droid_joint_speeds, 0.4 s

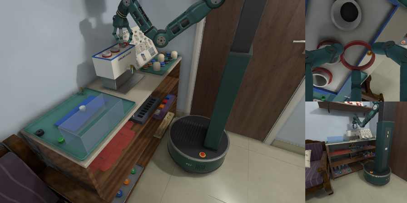R joints -26 46 101 -18 -108 -165, 555 190 1050, 2 0 -100, -100 2 -2, 54, tips 0 -32 152, 32 19 152, -32 18 152. Torso joints 655. Base. Camera -75 1032 1362, 36 -71 -61, -90 -44 -2

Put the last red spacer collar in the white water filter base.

[0.26, 0.13, -0.42, 0.04, 0.22, 0.09, 0.73, 0.000, 0.000, 0.000, -0.002, 0.001, -0.001, 0.000, 0.000, 0.000, 0.000, 0.000, 0.000, 0.000]
